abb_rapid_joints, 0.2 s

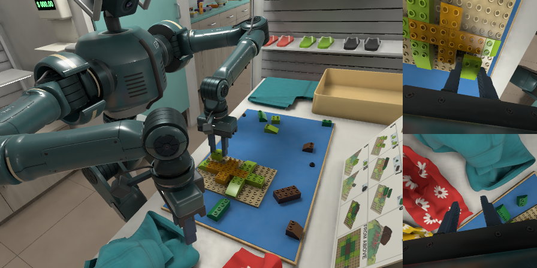R joints 100 64 -97 103 -85 91 -20, 449 -323 143, 0 0 -100, -86 51 0, 40. L joints 98 17 -107 113 -89 74 5, 344 13 63, 0 1 -100, -100 1 0, 30. Torso joints 343. Base. Camera 668 -559 543, -47 70 -53, 86 51 -9
T_ROB_R: MoveAbsJ [100.2,63.5,-97.0,103.0,-85.1,91.0,-20.3], vmax, fine, tool0;
T_ROB_R: g_MoveTo 40.4;
T_ROB_L: MoveAbsJ [98.4,16.8,-107.2,113.5,-88.6,73.7,4.7], vmax, fine, tool0;
T_ROB_L: g_MoveTo 30.4;
Set_torso [343.3];
Set_base [0.0,0.0,0.0];

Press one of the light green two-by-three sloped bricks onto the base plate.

T_ROB_L: MoveAbsJ [97.6,17.4,-107.4,113.6,-89.4,72.6,4.4], vmax, fine, tool0;
T_ROB_L: g_MoveTo 0.0;
Set_base [-0.2,0.2,0.0];
